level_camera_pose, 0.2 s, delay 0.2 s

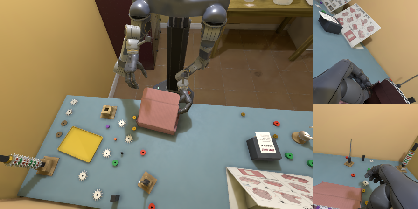R -116 584 473, 33 88 -33, -47 -15 -87, 79, tips 15 0 124, 21 94 125, 4 94 125, -12 94 121, -27 92 108. L 89 749 372, -60 23 -77, -80 -9 60, 0, tips 15 -35 124, 20 -50 124, 4 -51 125, -12 -50 121, -27 -61 109. Base. Camera 1641, -5 87 49, 100 6 0
R471646368533588467453485413079t500500500i500500500m500500500r500500500l500500500 L522687343440523423420491560000t500500500i500500500m500500500r500500500l500500500 B500500500

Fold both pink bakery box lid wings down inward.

R493650367512599502477505403079l499504498 Lt500489497i500506497m501505498r501501499
